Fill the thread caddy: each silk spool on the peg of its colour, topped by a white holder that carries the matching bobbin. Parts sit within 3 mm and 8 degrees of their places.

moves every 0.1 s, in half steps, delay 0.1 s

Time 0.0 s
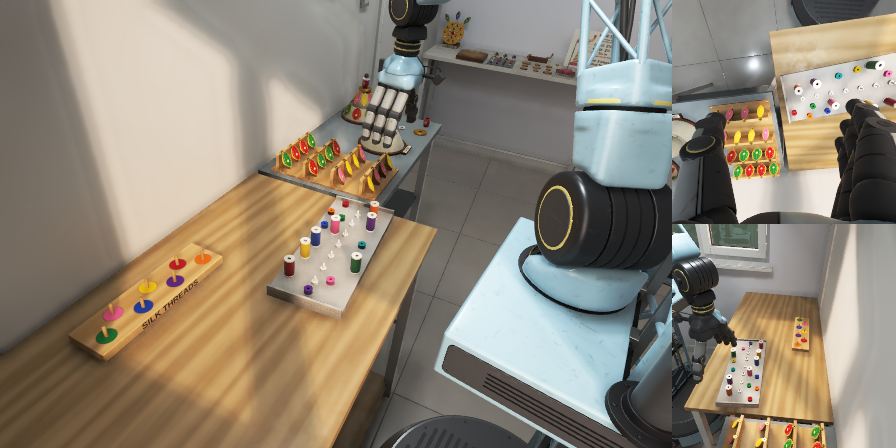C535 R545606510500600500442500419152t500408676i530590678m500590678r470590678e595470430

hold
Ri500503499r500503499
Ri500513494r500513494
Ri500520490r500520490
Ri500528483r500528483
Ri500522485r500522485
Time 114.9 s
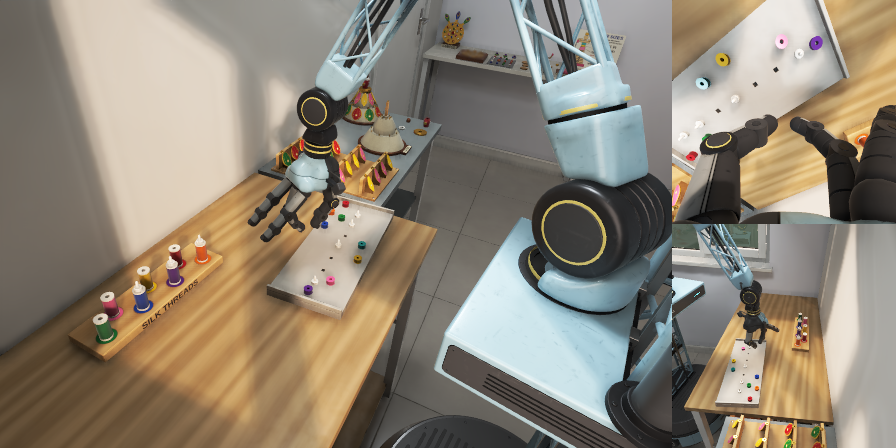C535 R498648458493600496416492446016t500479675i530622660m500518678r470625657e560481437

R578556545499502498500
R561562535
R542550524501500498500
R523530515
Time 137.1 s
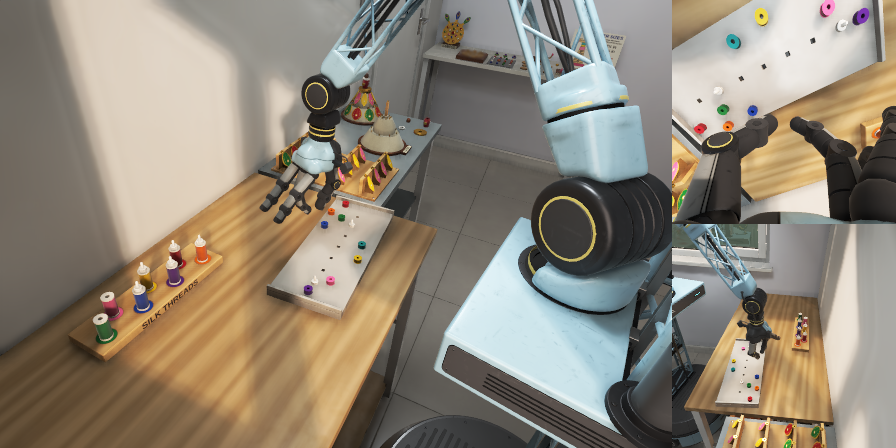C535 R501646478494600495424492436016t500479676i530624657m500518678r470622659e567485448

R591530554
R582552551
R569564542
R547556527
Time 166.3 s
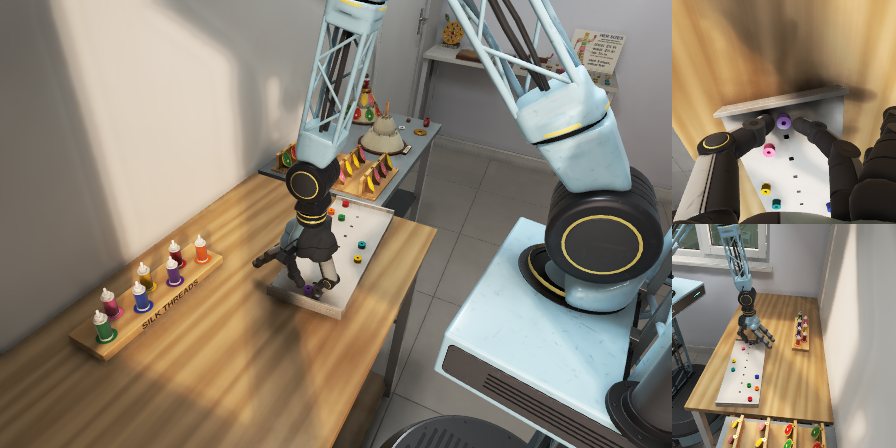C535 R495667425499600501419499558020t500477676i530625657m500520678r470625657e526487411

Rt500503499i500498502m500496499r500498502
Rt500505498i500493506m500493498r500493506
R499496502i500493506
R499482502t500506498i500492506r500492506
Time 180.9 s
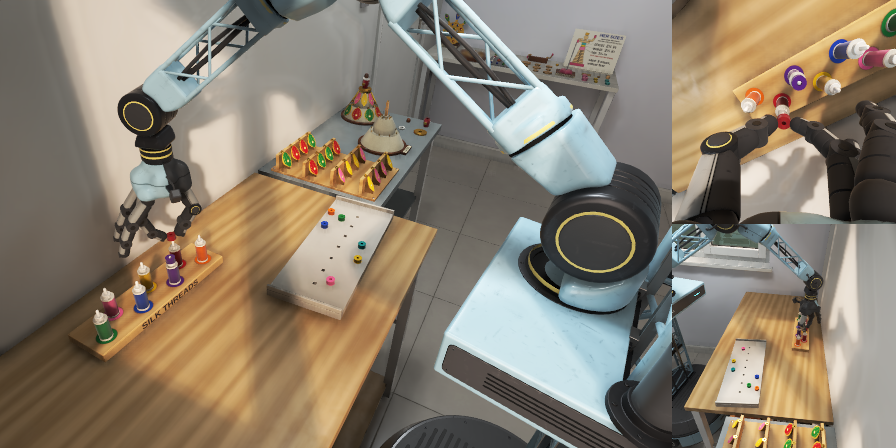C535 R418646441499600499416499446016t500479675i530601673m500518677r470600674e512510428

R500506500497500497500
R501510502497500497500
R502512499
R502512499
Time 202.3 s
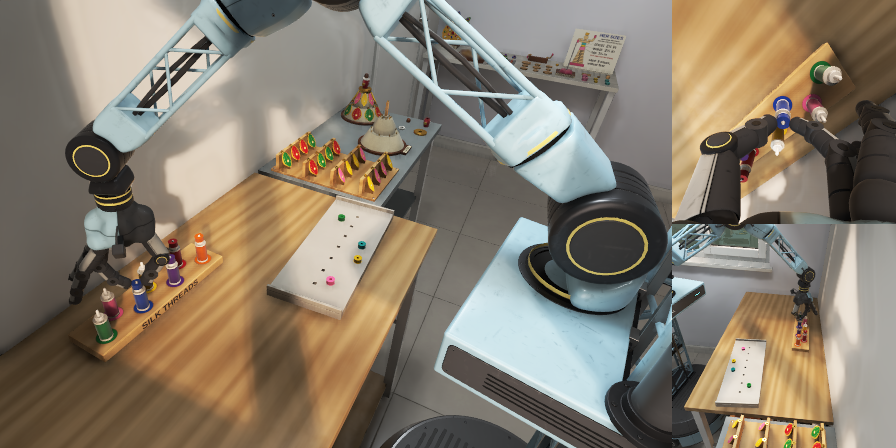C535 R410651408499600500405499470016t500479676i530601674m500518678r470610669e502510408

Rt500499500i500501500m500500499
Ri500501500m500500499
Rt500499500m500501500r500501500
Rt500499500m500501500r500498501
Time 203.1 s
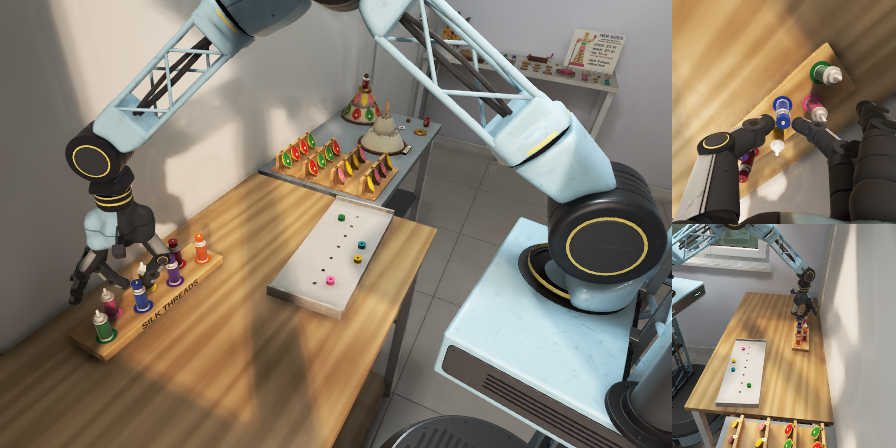C535 R410651408499600500405499470024t500474676i530602673m500521677r470609670e502511408

Ri500516490
R500492500i500516489r500512490
R500480500i500511491m500501500r500512490
R502474501i500508494r500511491
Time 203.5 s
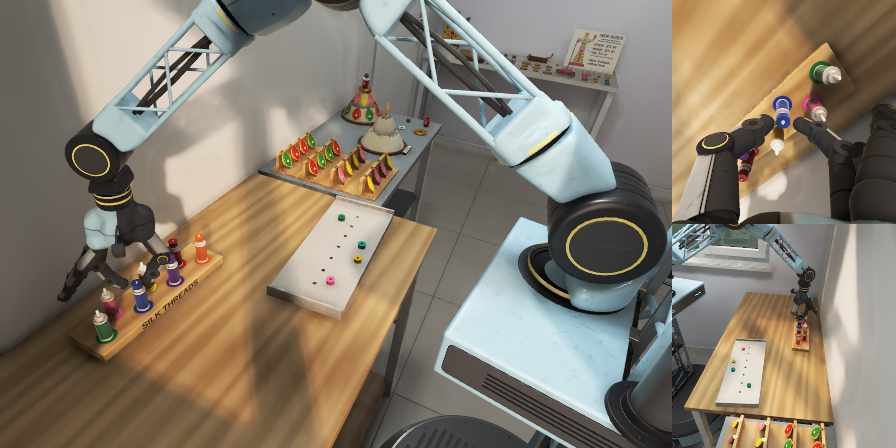C535 R410650408499600500405499470025t500474676i530619662m500523678r470614666e502510408

R509474502r500507495
R522484506499504498500i500503498r500504497
R540492512499506498500r500505496
R563498518500508500500r500505496
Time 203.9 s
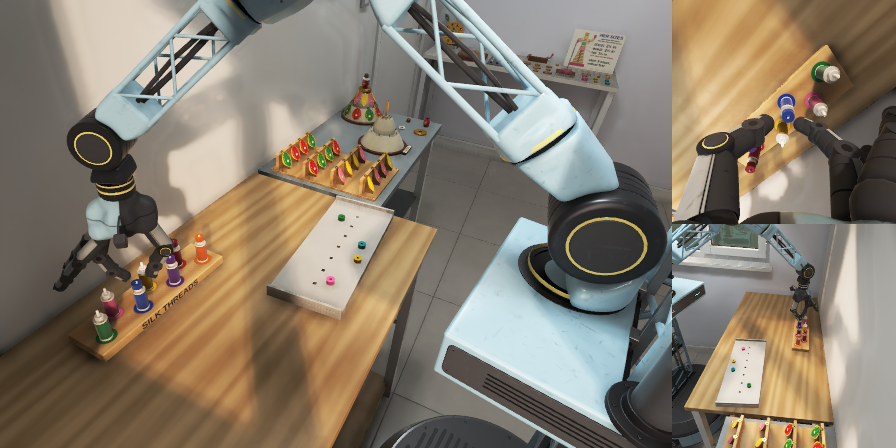C535 R415646409499600499404499472026t500474676i530625657m500523678r470621660e506505409

R582498521500508500500
R593498523500510500500
R595500524500510500500
R595500524499512498500
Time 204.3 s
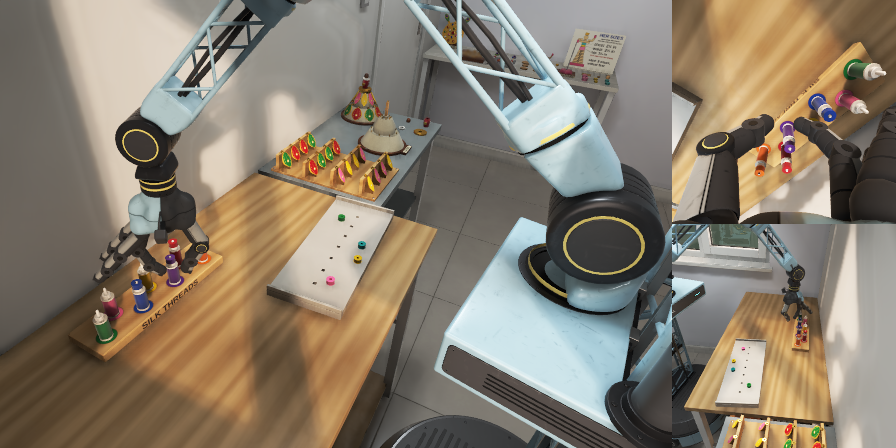C535 R433646414498600500402498479026t500474676i530624657m500523678r470624657e516495410

R596500526499512498500
R596500526499510498500
R596500526499510498500
R595498524499512498500
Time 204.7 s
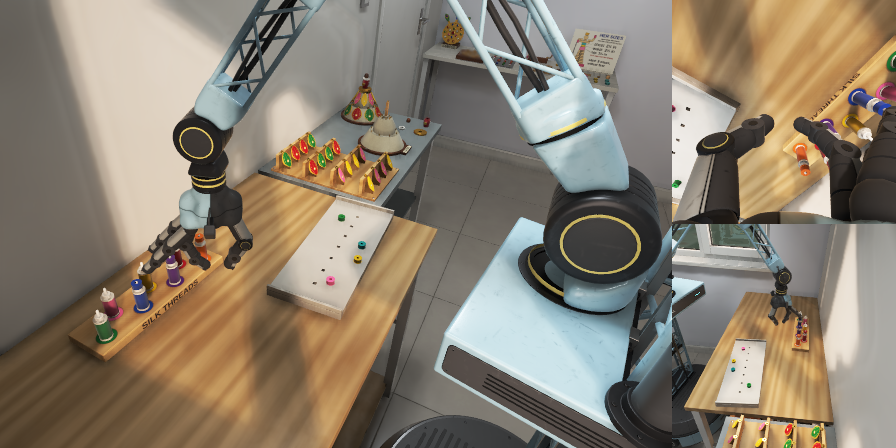C535 R454646419498600500401498487026t500474676i530624657m500523678r470625657e526486411

R596500526499512498500
R596500526499510498500
R596500526499510498500
R595500524502512499500
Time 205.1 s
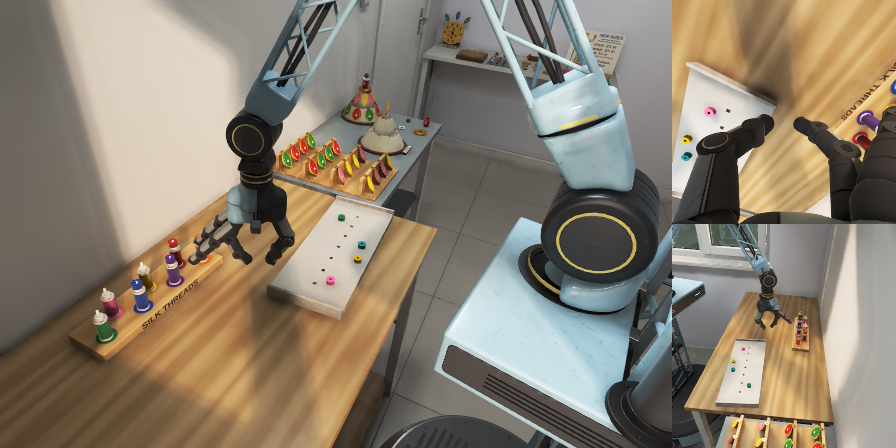C535 R474646425498600499400498495026t500474676i530624657m500523678r470625657e537480413

R595502524502512499500
R595516524499510498500
R594536527499510498500
R587560524499510498500
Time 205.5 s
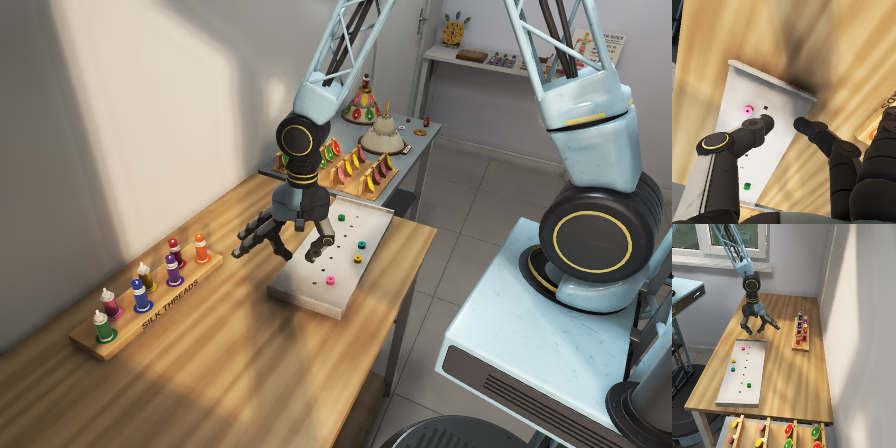C535 R495650430498600500400498503026t500474676i530624657m500523678r470625657e544477415

R576572519499510498500
R556562514
R534540510502504499500
R518518504
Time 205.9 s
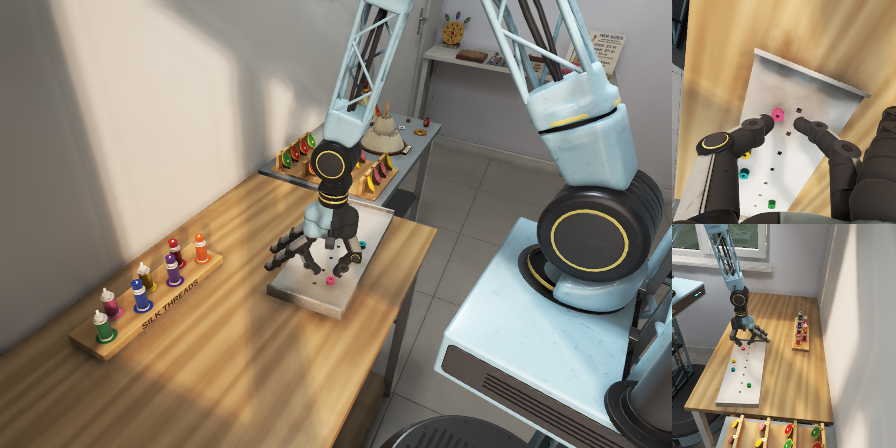C535 R507662433499600500400499509026t500474676i530624657m500523678r470625657e539482421

R504506501
hold
hold
R500506500
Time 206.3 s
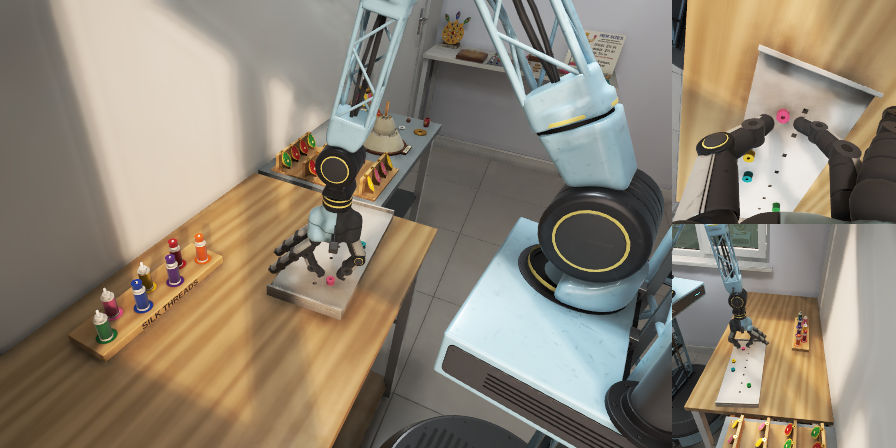C535 R508663433499600500400499509026t500474676i530624657m500523678r470625657e538483421

R500512500
R500516500
R500514500
R500512500
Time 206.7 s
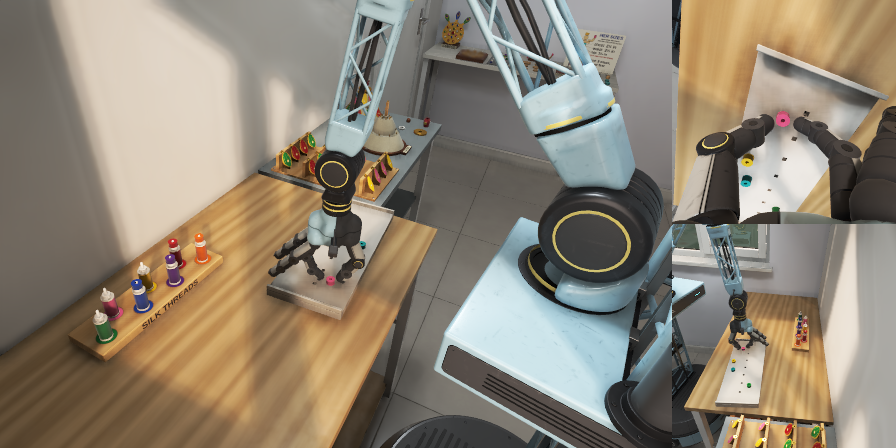C535 R508666433499600500400499509026t500474676i530624657m500523678r470625657e535485422

R500508500
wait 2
Rt500502500m500498500
Rt500505500m500495500
R500502500m500495500
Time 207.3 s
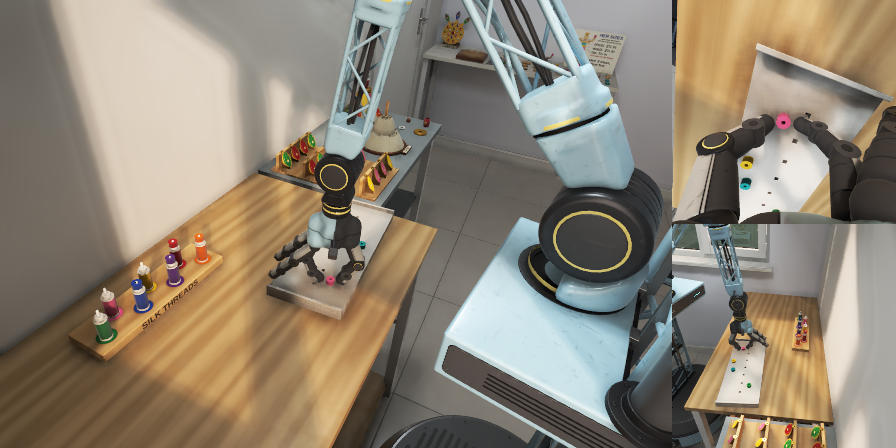C535 R508667433499600500400499509024t500475676i530624657m500523678r470625657e534486422

Rt500505500m500495500
Rt500503499m500496498r500499501
Rt500505498i500496504m500492497r500495504
R498500501i500493506r500493506
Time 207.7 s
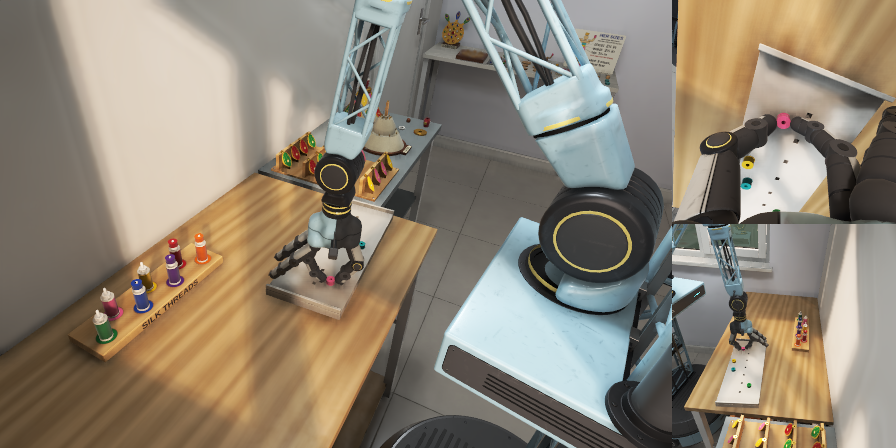C535 R508667433499600500400499509017t500478676i530624657m500518678r470624657e534486422

R500490500i500491507r500493506
R500474500i500492506r500492506
R498446499t500505499i500496503r500492506
R491424498498498501500i500499500r500492505
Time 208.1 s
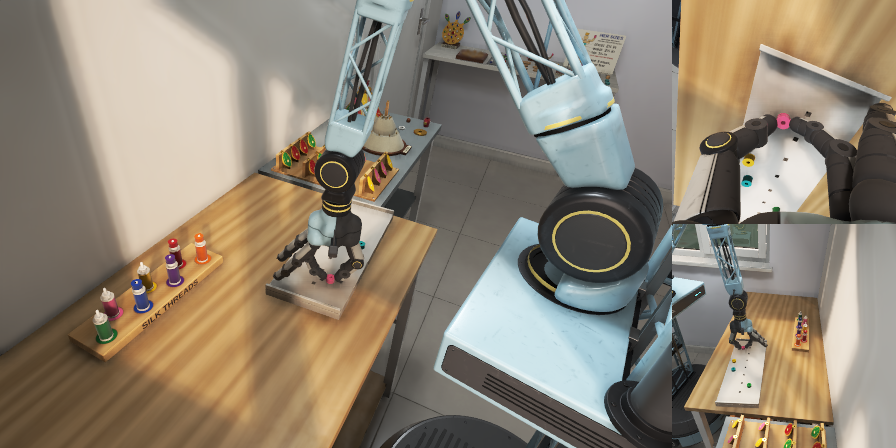C535 R508663433499600500400499509016t500479675i530610669m500517677r470615665e539481420

R473414493498494501500r500492505
R451420486500490500500
R422442478500484500500i500504497r500493504
R403466472500480500500
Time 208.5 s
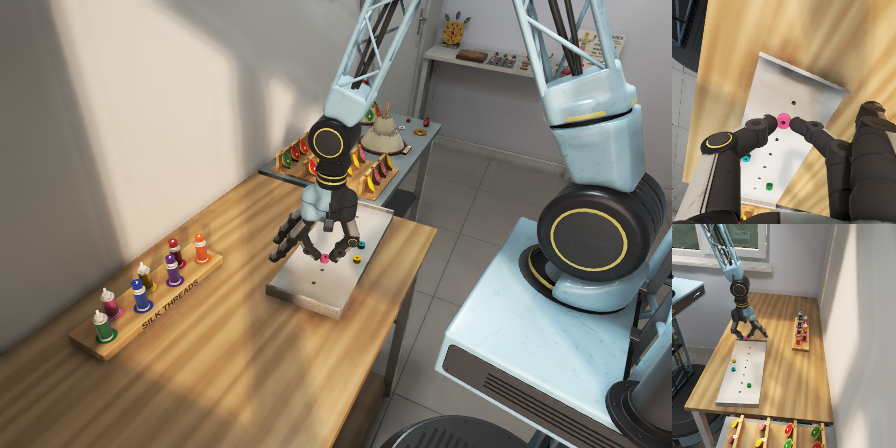C535 R500646431498600501400498503015t500479676i530605672m500518677r470607670e549473413

R395486472498480499500
R393496471498480499500r500497502
R390500469500478500500
R392500469501478502500
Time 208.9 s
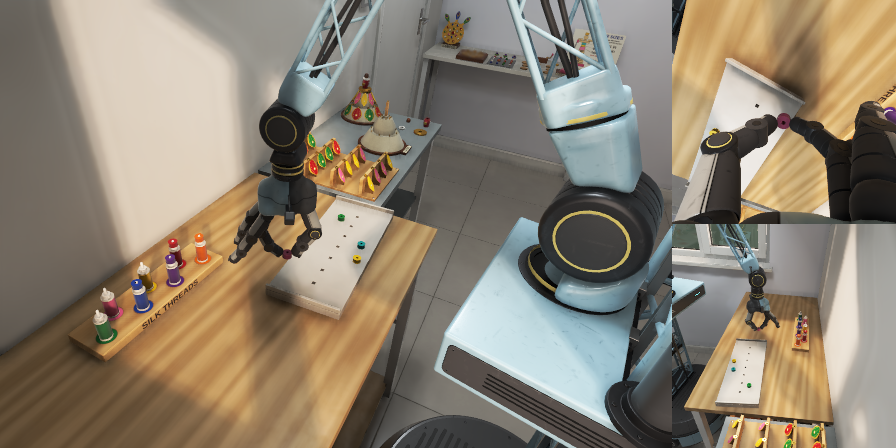C535 R478643425500600499401500488015t500479676i530606672m500518677r470602673e539478413

R392500469501478502500
R393500471499478502500
R392500469499478502500
R393500471501478502500
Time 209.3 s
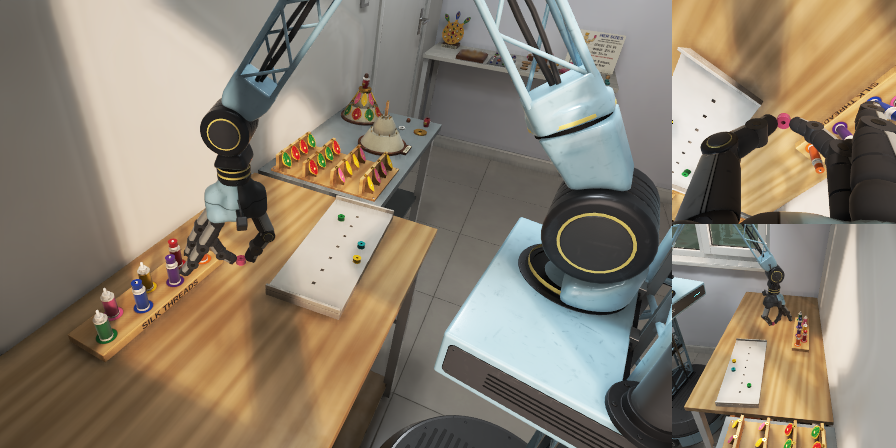C535 R454643418499600499404499472015t500479676i530606672m500518677r470601674e528486413

R392500469501478502500
R392502469501478502500e446550506
R393502471501478502500e445554504
R393500471501478502500
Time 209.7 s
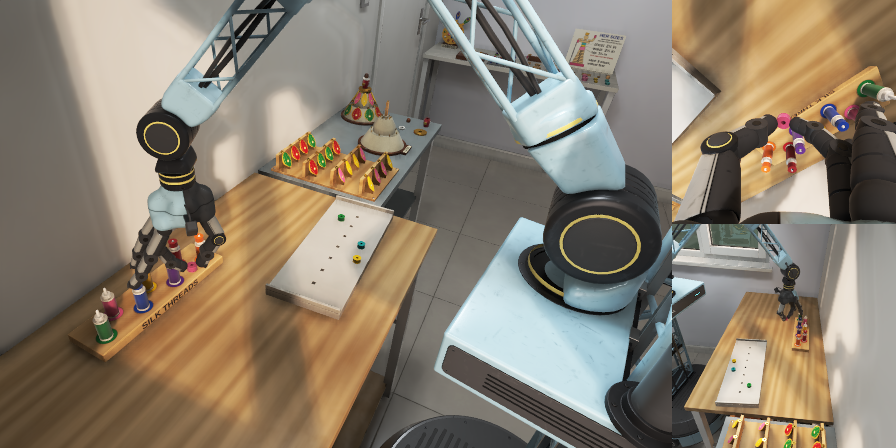C535 R431643412500600499410499456015t500479676i530606672m500518677r470600674e515497414

R394500468501478502500
R395500470499478502500
R402506473499480502500
R415514477501484502500
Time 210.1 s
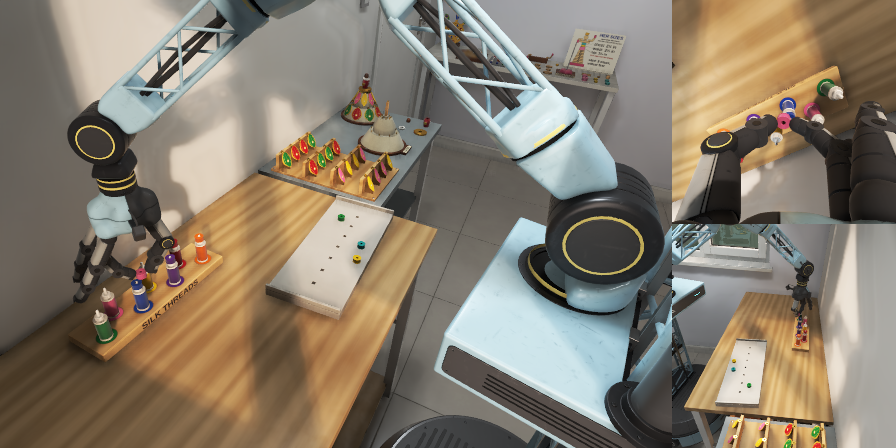C535 R409643405500600499418499442015t500479676i530606672m500518677r470600674e503511412

R439518481501488502500
R464514489501492502500
R484508496
hold
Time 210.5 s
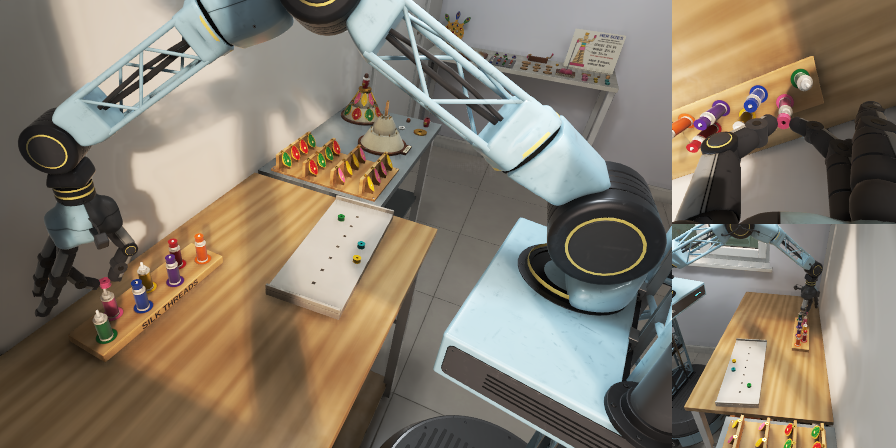C535 R397646402500600499423499436015t500479676i530606672m500518677r470600674e497519410

hold
R501498502501500502500t500505498m500495499r500500499
hold
hold
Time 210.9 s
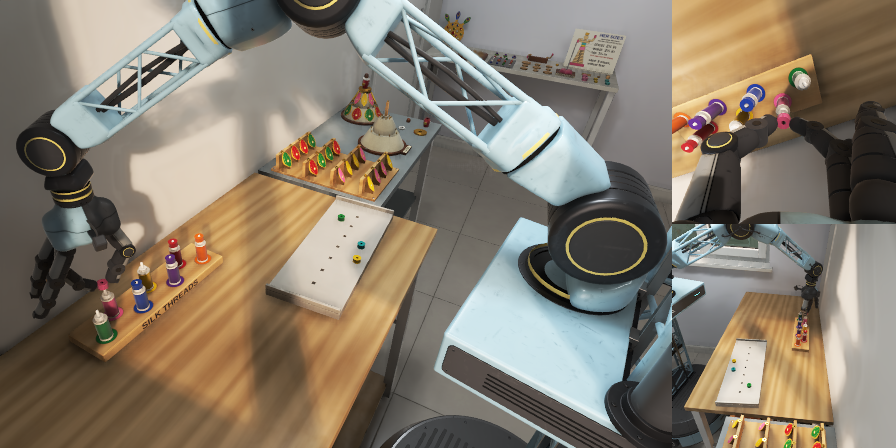C535 R397647402499600499423499436016t500479676i530606672m500518678r470600674e497519410

R502502499
R502506499m500493498
R500508500
R500510500
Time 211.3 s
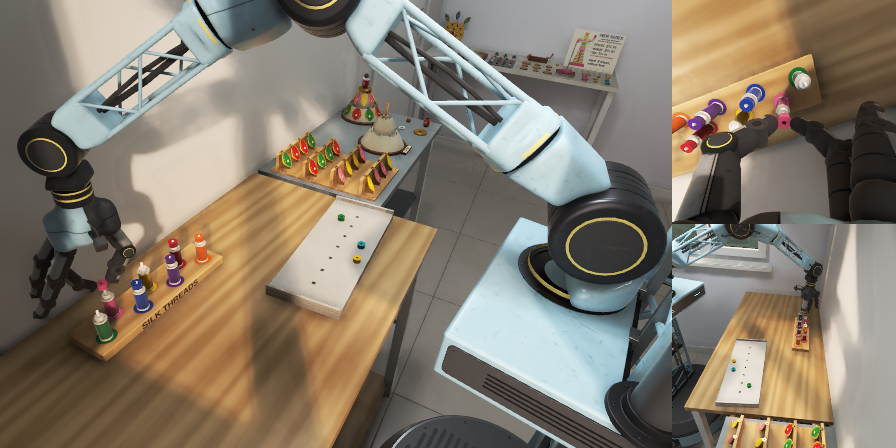C535 R397647402499600499423499436016t500480675i530606672m500518678r470600673e497519410

R500510500
R500512500
R500512500
R500512500
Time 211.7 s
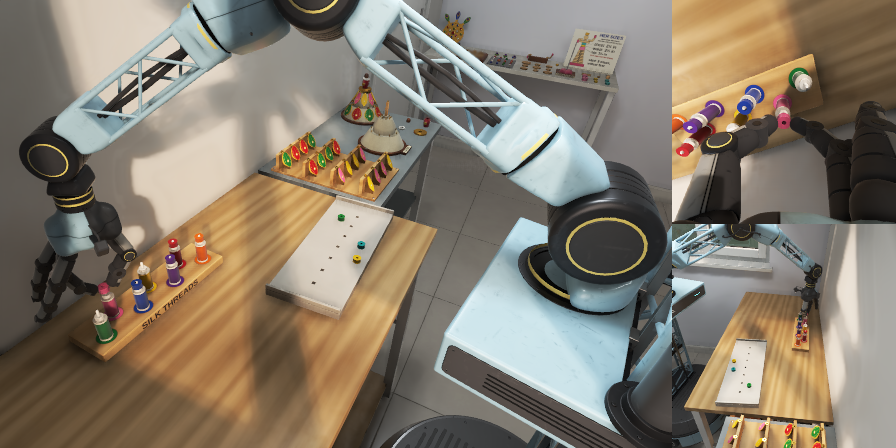C535 R397650402499600499423499436015t500480675i530606672m500518678r470600673e496521410

R502508499
R501504502
R501502502
hold
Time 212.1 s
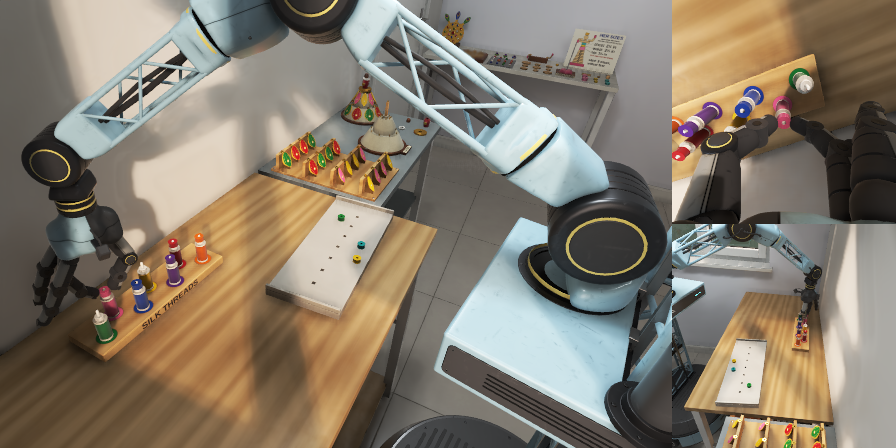C535 R397651402499600499423499436015t500480675i530606672m500518678r470600673e495521410

hold
Rt500503499i500504498m500495498
Rt500501500i500501499m500499500
Rt500499500i500499500m500501500
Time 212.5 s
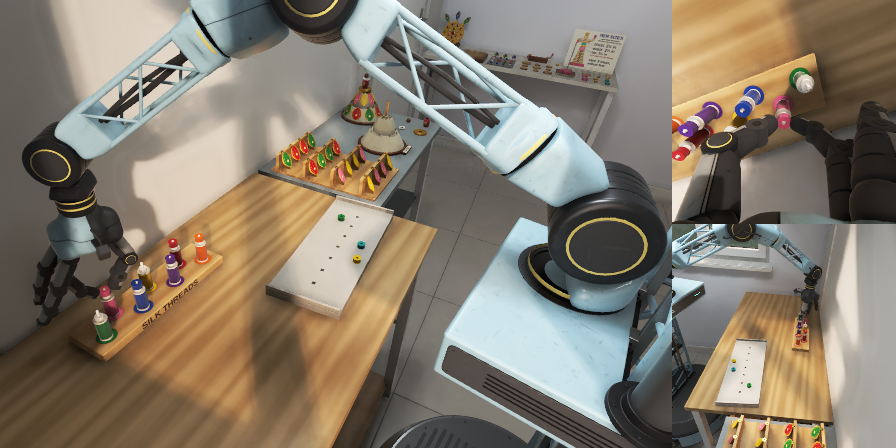C535 R397651402499600499423499436016t500479676i530607671m500519678r470600673e495521410

Ri500498501
Rt500499500i500496503m500501500
Rt500498500i500497502m500501500
Rt500496500i500499501m500504500r500502499
Rt500496500i500503498
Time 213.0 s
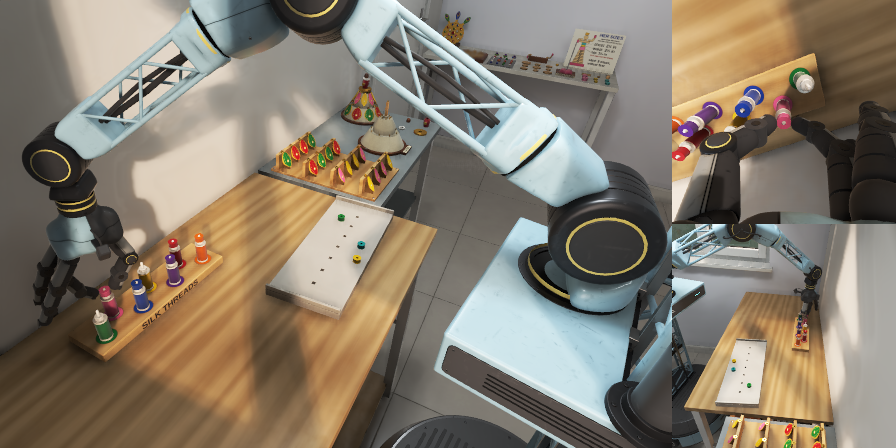C535 R397651402499600499423499436020t500478676i530603674m500520678r470600673e495521410

Rt500498500i500510494r500508496
Ri500515489r500513492
R500496500i500511492r500515490
R500486500i500510493r500514490
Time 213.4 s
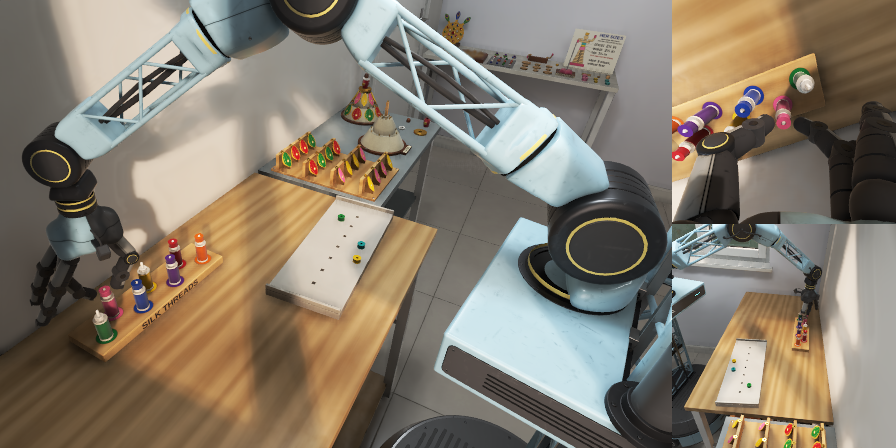C535 R397652402499600499423499436026t500475676i530612667m500524678r470610668e495521410

R502478499i500509492r500510493
R504474501i500507494r500507494
R510476506
R526486512r500501499
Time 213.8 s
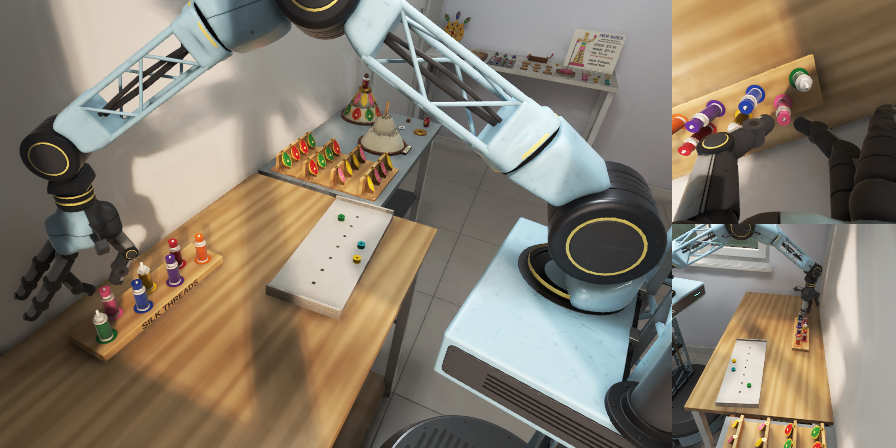C535 R397647402499600499423499436026t500475676i530620661m500524678r470622659e498518410

R548496518i500505496r500505496
R569498527r500505496
R584498534
R593498539i500501499
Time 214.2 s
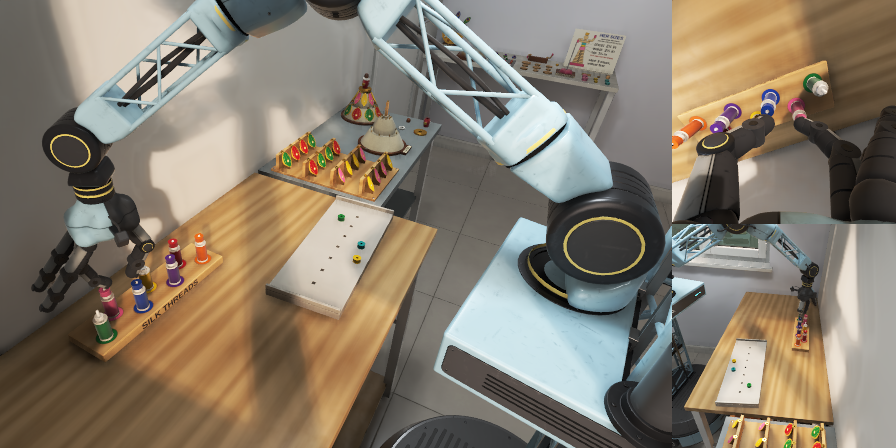C535 R409646407499600499423499436026t500475676i530624657m500524678r470625657e505509414

R595500539
R597498538
R595498539
R595500539
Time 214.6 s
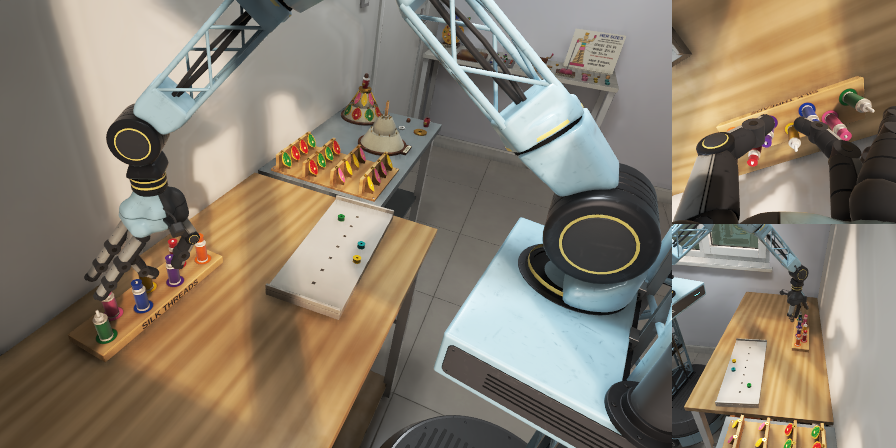C535 R429646415498600499423498436026t500475676i530625657m500524678r470623658e517498419

R595500539r500502498
R595500539
R595500539
R595500539
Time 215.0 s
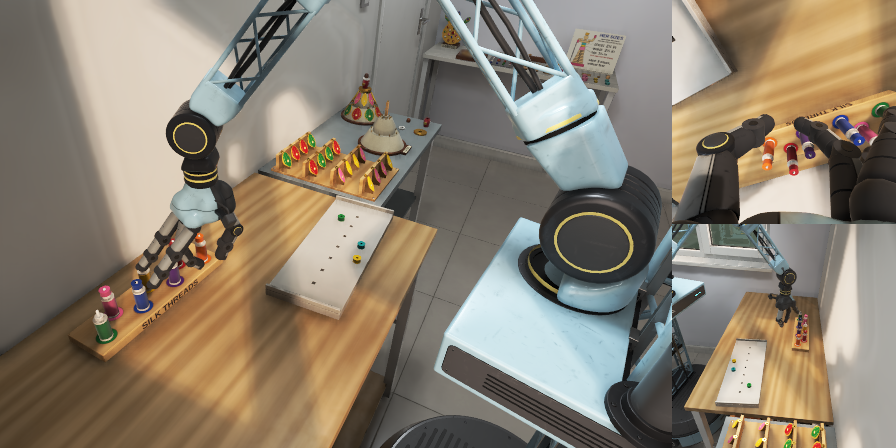C535 R449646423498600499423498436026t500475676i530625657m500524678r470623659e529490422

R595500539
R595498539
R595500539
R595500539
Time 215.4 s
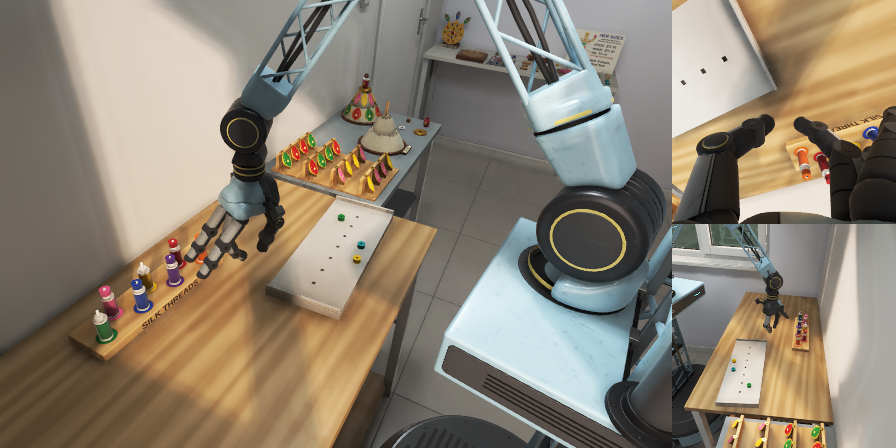C535 R470646431498600499423498436026t500475676i530625657m500524678r470623659e541483425

R595500539
R595500539
R595500539
R595500539
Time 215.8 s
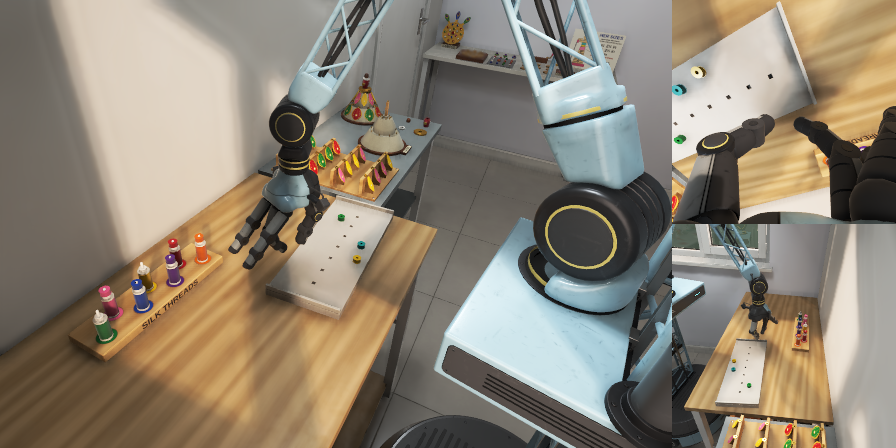C535 R490646440498600499423498436026t500475676i530625657m500524678r470623659e553478428

R595506539
R595524539
R591544538
R584564534
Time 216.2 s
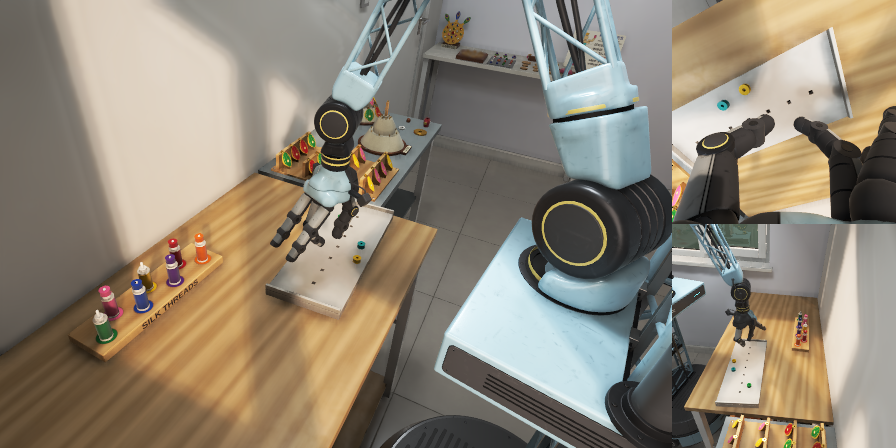C535 R511649448499600499423498436026t500475676i530625657m500524678r470623659e561478433

R569570527
R546556519
R527534509
R513514503
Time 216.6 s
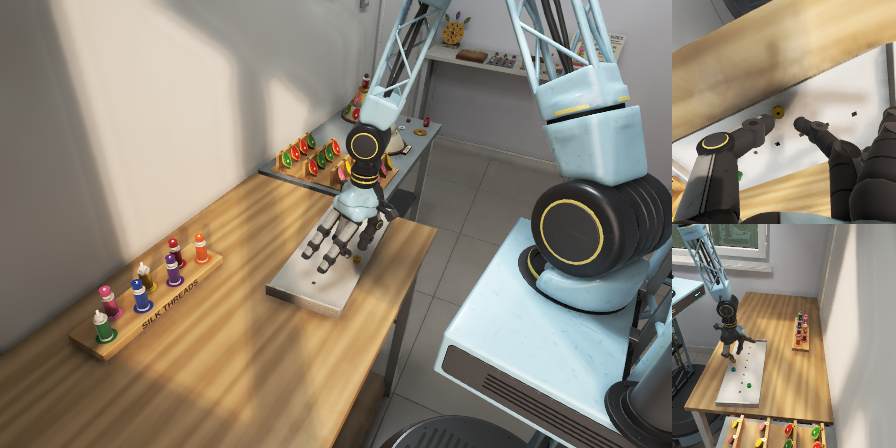C535 R524662453499600498423498436026t500475676i530625657m500524678r470623659e558484441

hold
hold
hold
hold
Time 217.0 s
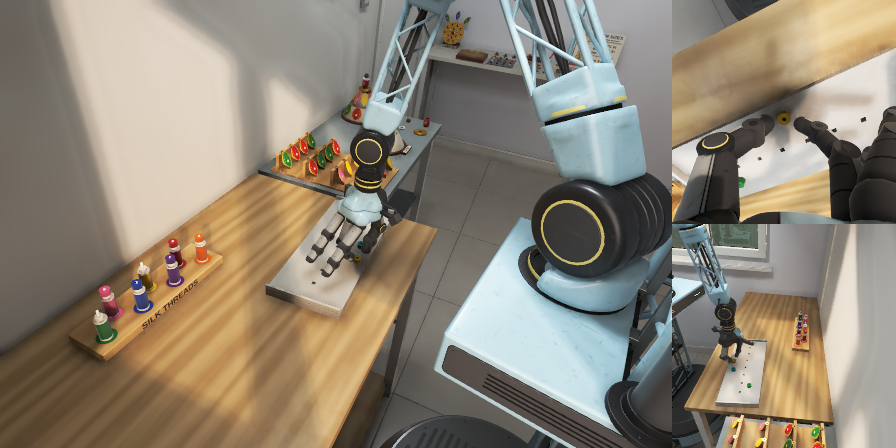C535 R525663453499600499423498436026t500475676i530625657m500524678r470623659e558484440

hold
R499498502
hold
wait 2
R500506500
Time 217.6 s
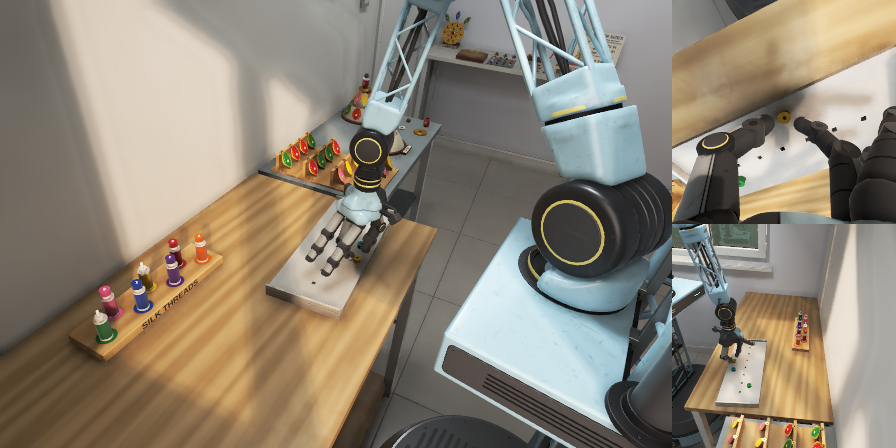C535 R524663454499600499423499436026t500475676i530625657m500524678r470623659e558484440

R498512499
R498516499
R500516500
R500512500
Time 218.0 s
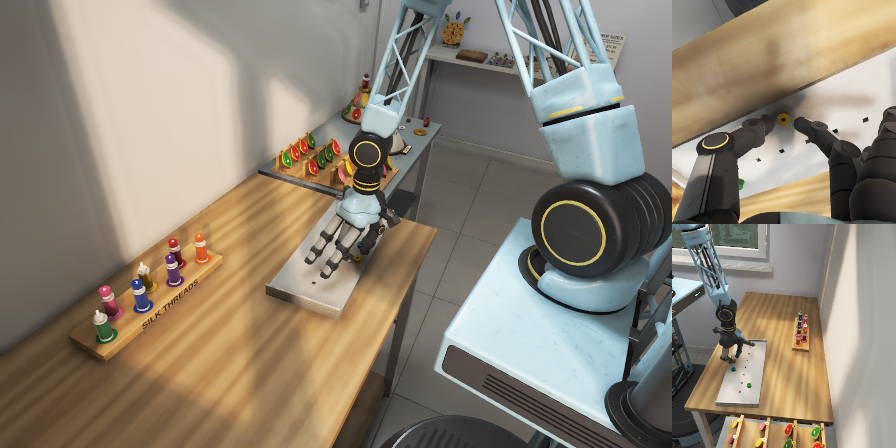C535 R524666454499600499423499436026t500475676i530625657m500524678r470623659e555486441

R500506500
R500502500
Rt500499500
hold
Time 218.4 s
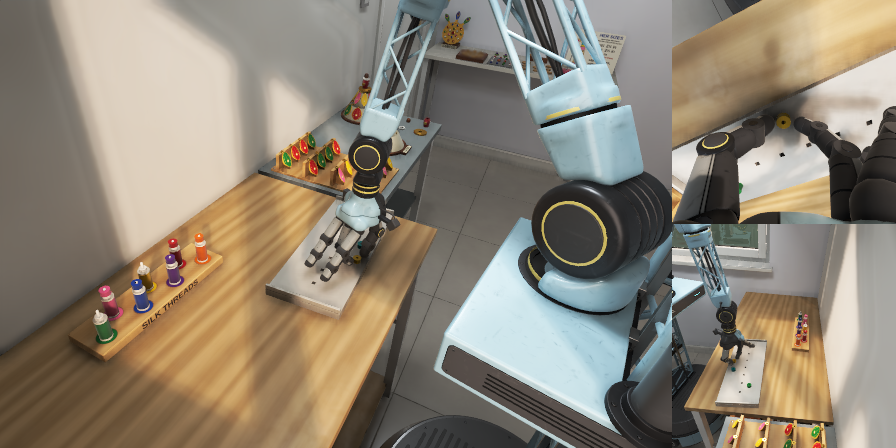C535 R524667454499600499423499436026t500475676i530625657m500524678r470623659e554487442

hold
Rt500503500m500496499r500502498
Rt500504500m500494499
Rt500504500m500494500
Rt500504500
Ri500498501m500496499r500502498
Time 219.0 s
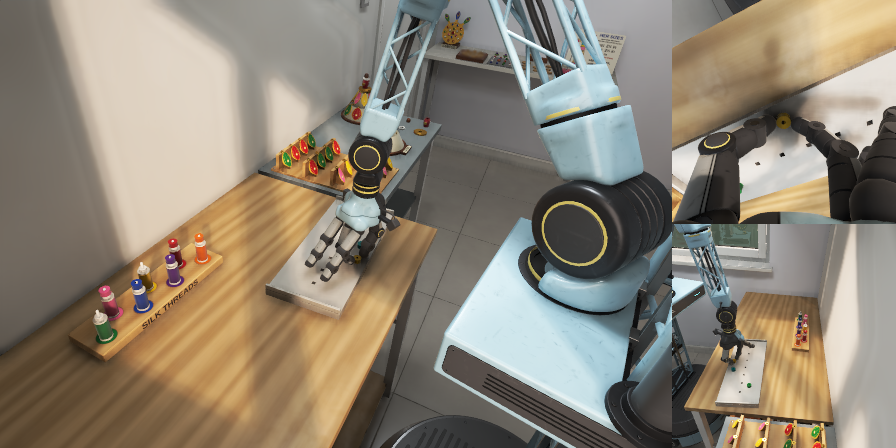C535 R524667454499600499423499436018t500478676i530625657m500519678r470622659e554486442

Rt500504498i500494505m500494497r500498502
R500494500i500493506r500494505
R500482500t500506499i500492506m500493498r500493505
R495460497t500505499i500492506r500494505
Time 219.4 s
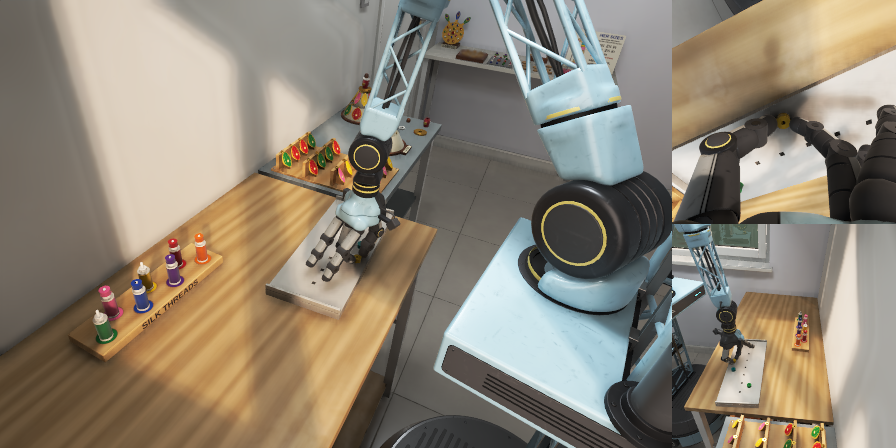C535 R524665454499600499423499436016t500479675i530618663m500518677r470616665e555485441

R484434494500498500500i500492506r500496503
R466418490500496500500i500492505
R444416486500494500500i500492505
R424430481498494501500i500493504
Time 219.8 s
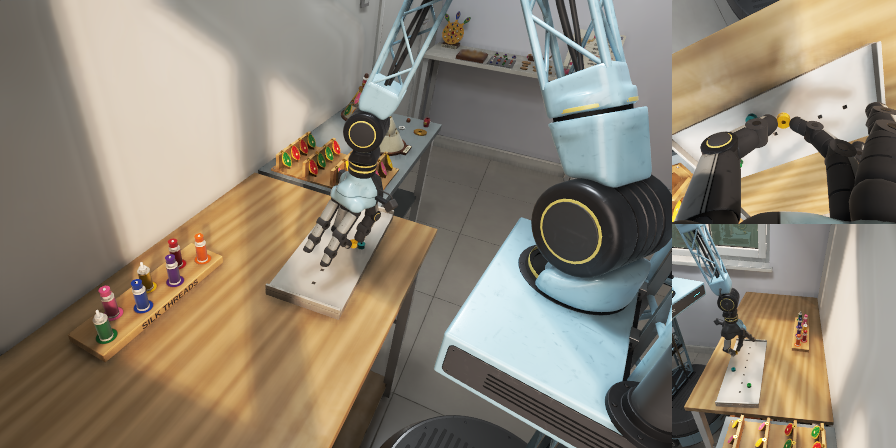C535 R517649452499600500425499434015t500479676i530608670m500518678r470610669e565476433

R408454475498492501500i500493504
R400476473498490501500
R398492474500490500500e453520509
R400500473500492500500e447526512
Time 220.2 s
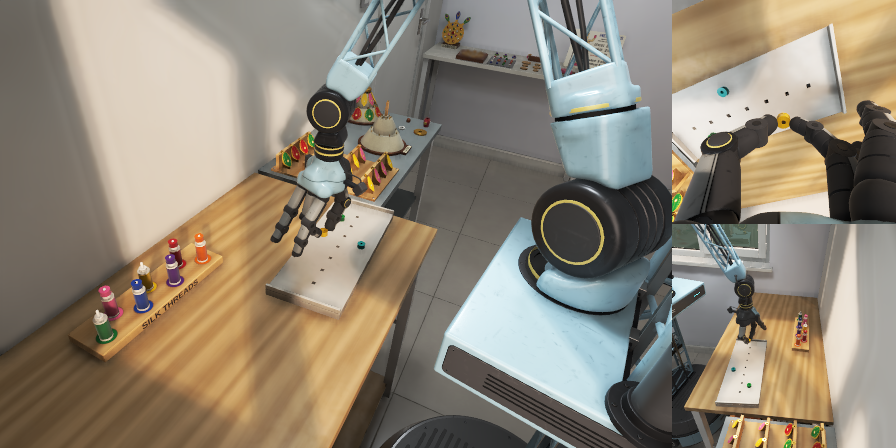C535 R497643446499600499429499429015t500479676i530601673m500518678r470610669e559477431

R402502473500490500500e444528509
R402502473498490501500e445528504
R402500473498490501500e445528502
R402500474501490502500e447530502
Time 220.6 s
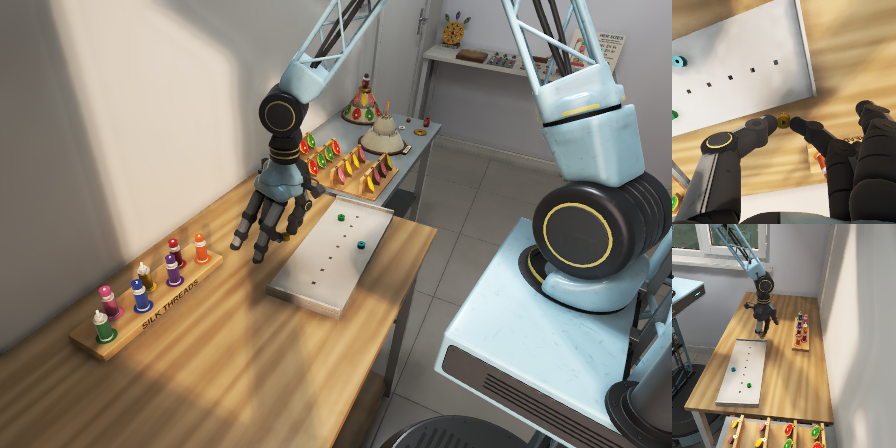C535 R476643440500600498435499424015t500479676i530601673m500518678r470610669e547483432

R400500475501490502500
R402500473501490502500
R400500473501490502500
R402500473501490502500
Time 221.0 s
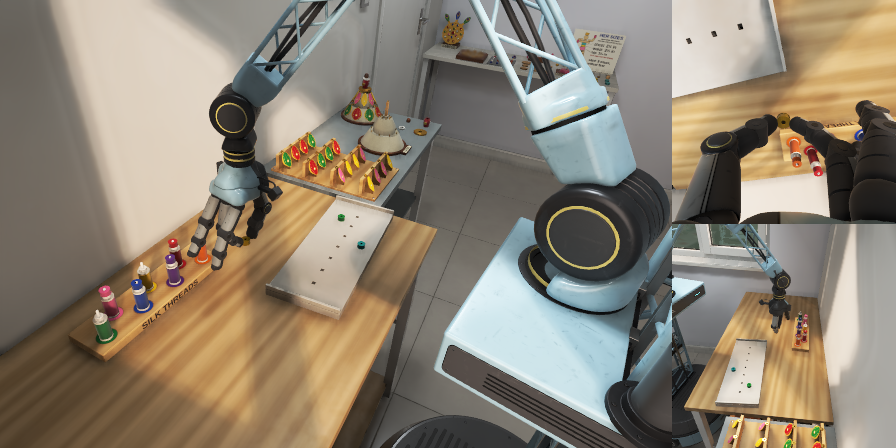C535 R454643435500600499440499420015t500479676i530601673m500518678r470610669e535491432

R402500474501492502500
R402500474501492502500
R402500473501490502500
R402500473500490500500
